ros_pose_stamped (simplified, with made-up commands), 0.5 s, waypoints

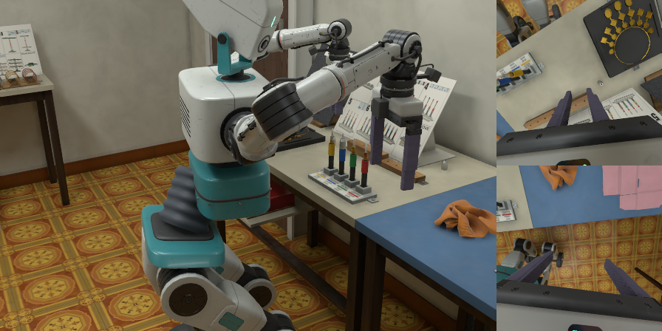R 306 -404 243, 0 0 -100, 0 -100 0, 128. L 472 287 160, -1 -1 -100, 9 100 -1, 37. Base. Camera -241 -1393 718, 22 90 -39, 97 -24 -2
right_pose: {position: {x: 0.3059, y: -0.4045, z: 0.2427}, orientation: {x: -1.000, y: 0.000, z: 0.000, w: 0.000}}
right_gripper: {position: 0.1280}
left_pose: {position: {x: 0.4723, y: 0.2870, z: 0.1603}, orientation: {x: -0.044, y: -0.999, z: 0.003, w: 0.003}}
left_gripper: {position: 0.0370}
base: {forward: 0.0000, left: 0.0000, turn_left: 0.000}

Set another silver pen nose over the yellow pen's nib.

right_pose: {position: {x: 0.3058, y: -0.4045, z: 0.2424}, orientation: {x: -1.000, y: 0.000, z: 0.000, w: 0.000}}
left_pose: {position: {x: 0.4981, y: 0.3681, z: 0.0538}, orientation: {x: 0.212, y: -0.977, z: -0.001, w: 0.001}}
